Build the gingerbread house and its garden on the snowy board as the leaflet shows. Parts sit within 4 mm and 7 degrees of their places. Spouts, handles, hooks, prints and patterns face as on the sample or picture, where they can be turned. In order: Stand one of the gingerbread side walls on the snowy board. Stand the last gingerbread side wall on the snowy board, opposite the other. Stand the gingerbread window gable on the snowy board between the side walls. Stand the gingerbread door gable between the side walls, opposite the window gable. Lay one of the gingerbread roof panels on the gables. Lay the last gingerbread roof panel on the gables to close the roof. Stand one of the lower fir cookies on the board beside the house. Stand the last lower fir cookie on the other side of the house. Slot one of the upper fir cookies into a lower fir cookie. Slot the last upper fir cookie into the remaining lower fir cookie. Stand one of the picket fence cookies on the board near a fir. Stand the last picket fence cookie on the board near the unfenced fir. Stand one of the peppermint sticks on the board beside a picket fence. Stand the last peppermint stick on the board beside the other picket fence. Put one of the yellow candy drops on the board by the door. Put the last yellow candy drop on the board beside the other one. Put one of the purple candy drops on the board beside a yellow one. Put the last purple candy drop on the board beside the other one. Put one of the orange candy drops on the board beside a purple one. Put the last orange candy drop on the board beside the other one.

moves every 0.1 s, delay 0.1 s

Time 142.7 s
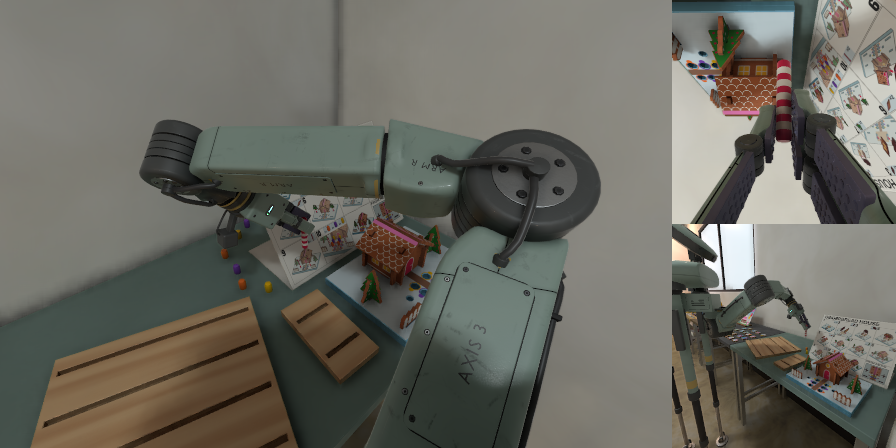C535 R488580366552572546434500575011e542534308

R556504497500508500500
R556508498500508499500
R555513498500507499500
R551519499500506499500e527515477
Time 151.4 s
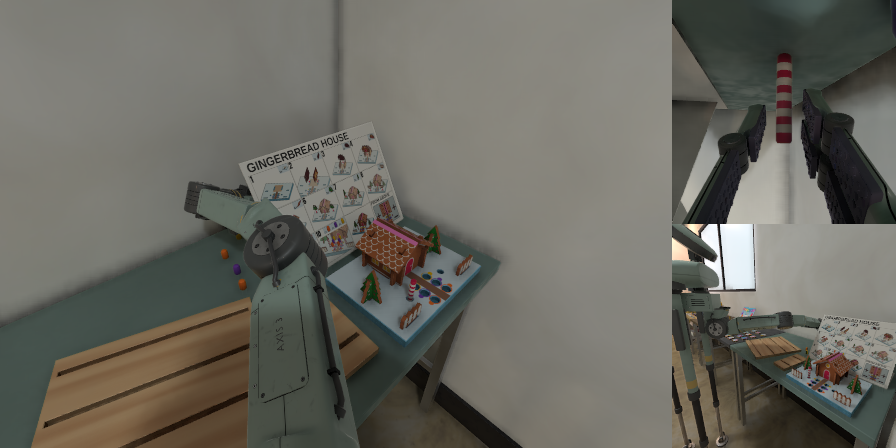C535 R455620446548553570418500557029e483573335

hold
hold
hold
hold
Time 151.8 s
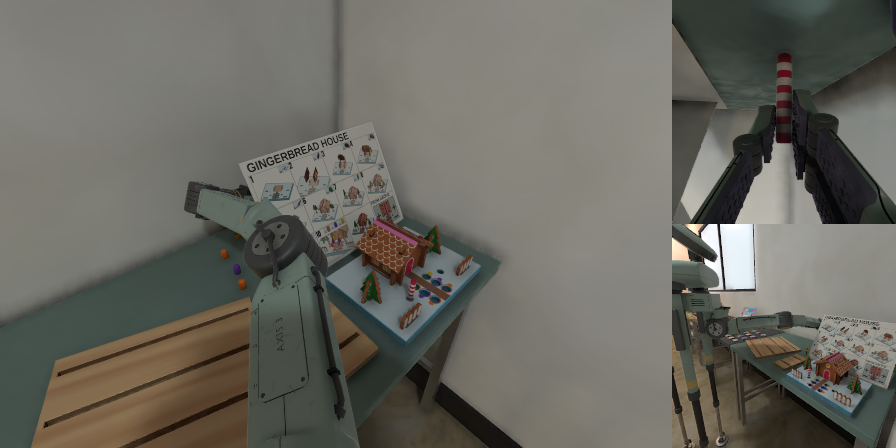C535 R455620446548553570418500557011e483573335

hold
hold
hold
R500496500500500500504
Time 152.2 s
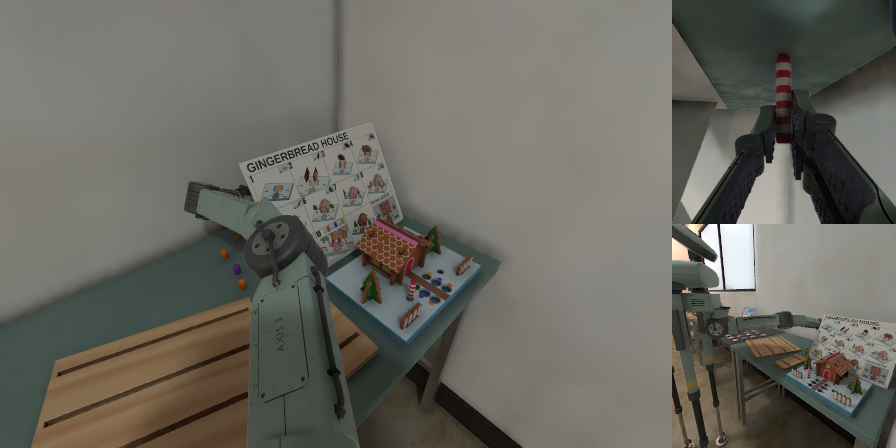C535 R455620446548553570418500557011e483573335

R500489499
R496481492
R489476479
R484476467502502504500e517478498
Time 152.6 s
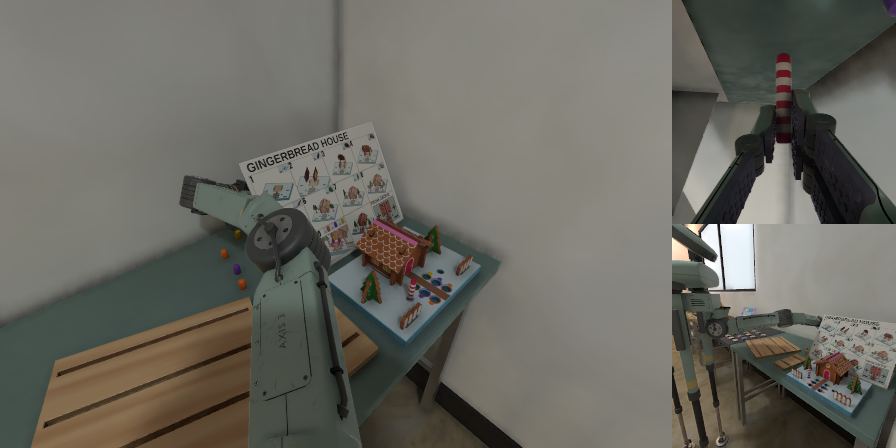C535 R453615443548553570418500557011e484570335

R479478458505505511500
R477482454508508518500
R476484452510510522500
R477485452510511525500
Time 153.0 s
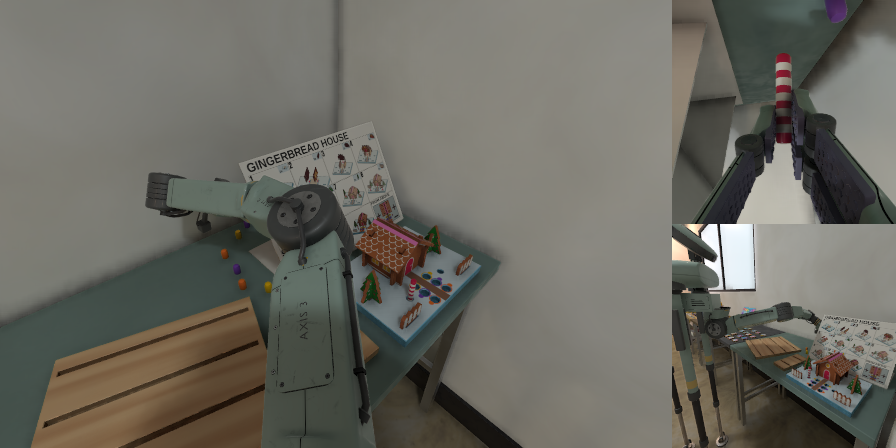C535 R444605425543555572424479562011e493560334

R477485451510513528500
R478483451510514530500
R479482452510515532500e514500499
R483479455509516533500e513503500
